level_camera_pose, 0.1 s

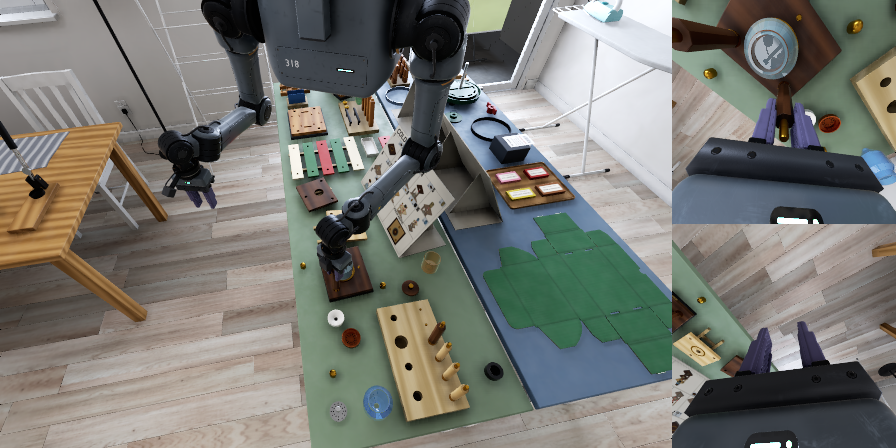R -428 693 652, 0 100 0, -99 0 13, 38. L -31 840 480, 0 100 0, 73 0 -68, 24. Base. Camera 974, -3 78 62, 100 3 0
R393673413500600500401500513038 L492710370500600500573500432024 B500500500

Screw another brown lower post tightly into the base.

L492710370500600499542499409000
